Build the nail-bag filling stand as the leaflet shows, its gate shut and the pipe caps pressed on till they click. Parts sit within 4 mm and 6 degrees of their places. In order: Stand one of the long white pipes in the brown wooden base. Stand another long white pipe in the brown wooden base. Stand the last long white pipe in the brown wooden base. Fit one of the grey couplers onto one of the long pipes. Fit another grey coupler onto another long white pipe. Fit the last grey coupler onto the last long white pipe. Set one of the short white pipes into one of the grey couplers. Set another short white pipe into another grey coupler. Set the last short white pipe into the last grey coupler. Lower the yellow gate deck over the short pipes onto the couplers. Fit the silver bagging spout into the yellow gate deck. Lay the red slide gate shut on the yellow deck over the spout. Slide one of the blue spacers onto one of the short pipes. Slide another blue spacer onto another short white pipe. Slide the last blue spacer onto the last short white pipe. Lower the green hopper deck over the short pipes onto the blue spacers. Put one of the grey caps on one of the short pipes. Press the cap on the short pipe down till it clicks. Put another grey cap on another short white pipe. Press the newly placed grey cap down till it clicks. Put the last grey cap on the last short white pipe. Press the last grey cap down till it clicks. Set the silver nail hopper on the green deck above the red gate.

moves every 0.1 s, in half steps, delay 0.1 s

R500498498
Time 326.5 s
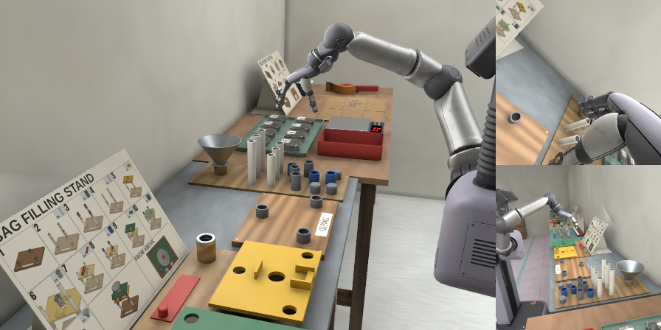C522 R530576538500600500411500546080t513490603i518589604m503590605r489590602e621561533

hold
Ri501500500r500491501
Rm501500500r500464495
Ri502500500m502500500r502446473
Rr502457456
Rr502481461
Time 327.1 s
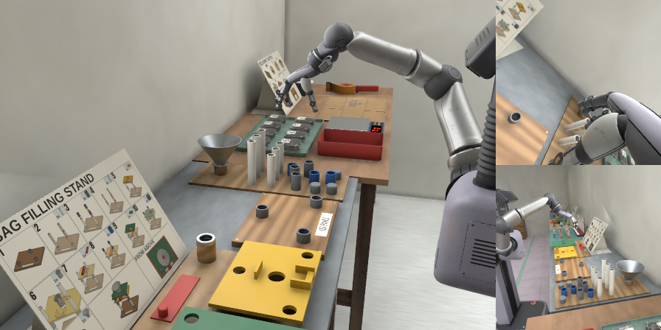C522 R530576538500600500411500546080t513490603i519589604m504590605r489553596e621561533

Rr501497479
hold
Rr500500497
R498496498
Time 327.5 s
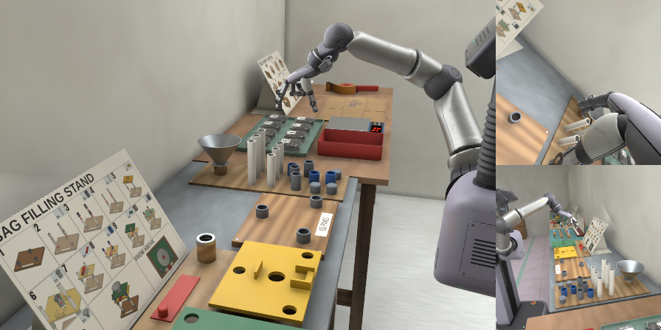C522 R530576538500600500411500546080t513489603i520589604m505590605r492533557e621561533

R498486498e500488500
R501472496e500472500
R501456496e502456500
R501442496e500446498
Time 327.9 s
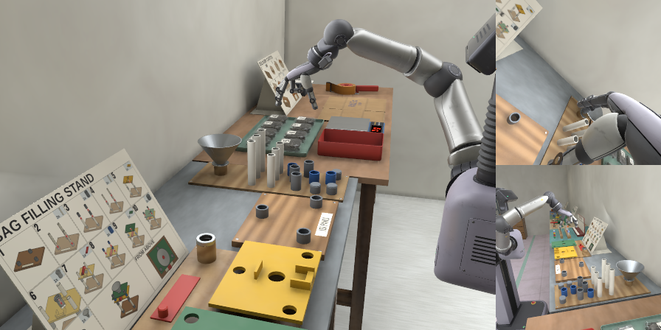C522 R530573538500600500411500546080t513489603i520589604m505590605r491534555e620559533

R500434498e496442497
R500436498e498444498
R500442498e498446500
R498446498e500446500
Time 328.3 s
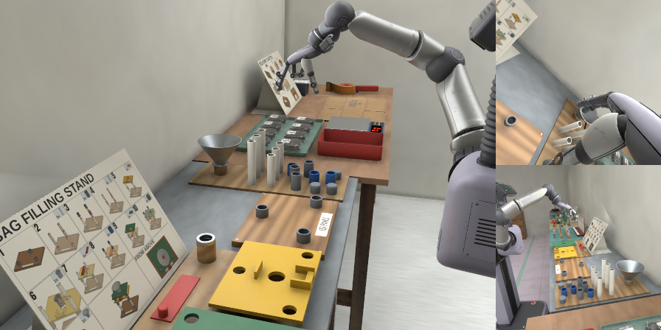C522 R530563538500600500411500546080t513489603i520589604m505590605r491534555e620550533

R498444498e500446500
R498444498e500446500
R500446498e502448500
R500448498e502448500
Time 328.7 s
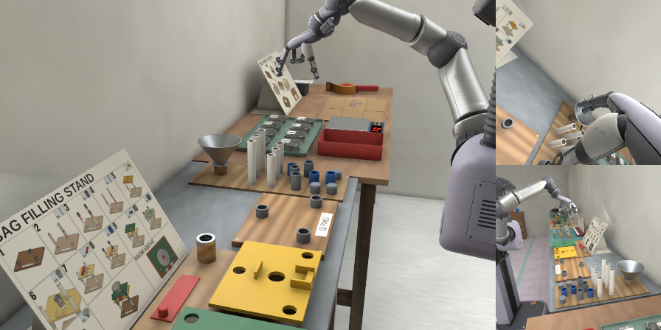C522 R530554538500600500411500546080t513489603i520589604m505590605r491534555e620540532

R500446498e502448500
R501446496e500448500
R501448496e500450500
R501450496e500452500
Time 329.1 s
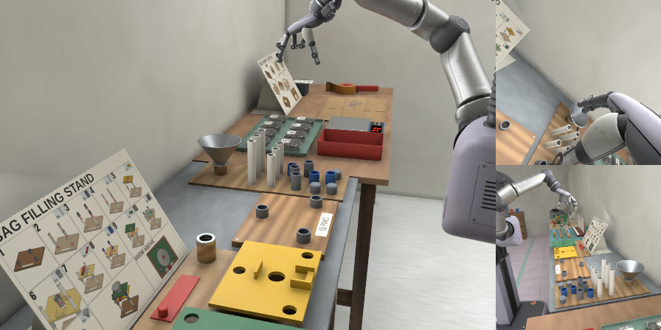C522 R530545538500600500411500546080t513489603i520589604m505590605r491534555e620532532

R500452498e502452502
R500460498e503454507
R498474498e503466507
hold
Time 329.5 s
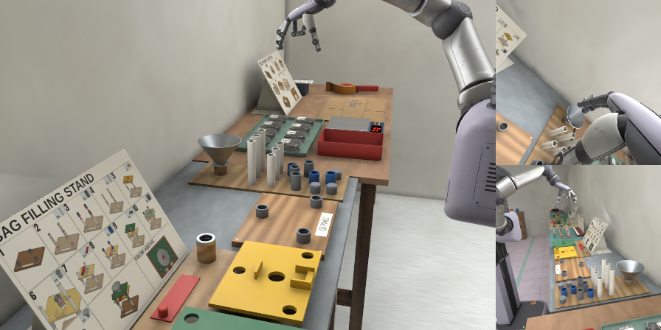C522 R530538538500600500411500546080t513489603i520589604m505590605r491534555e620523533

hold
hold
hold
B500499501
B500492504
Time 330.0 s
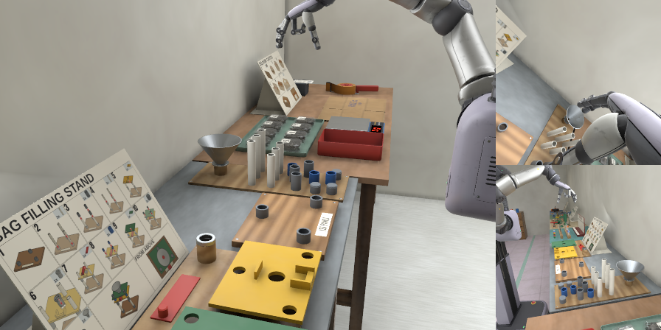C522 R530537538500600500411500546080t513489603i520589604m505590605r491534555e621521533

B501479509
B502464515
B502452521
B502443525
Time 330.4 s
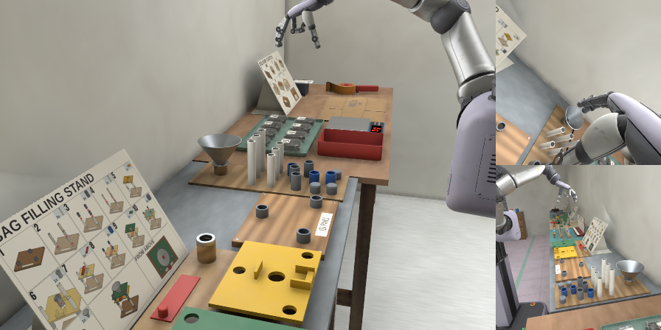C522 R530537541500600500410500544080t513489603i520589604m505590605r491534555e621521540

B503437528
B504435529
B504438528
R498500498 B503444525
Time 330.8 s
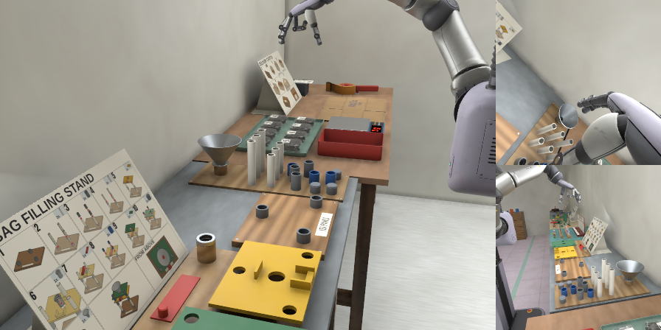C522 R533537558500600500407500537080t513489603i520589604m505590605r491534555e624521563

B502453521
B501464516
B501478510
hold
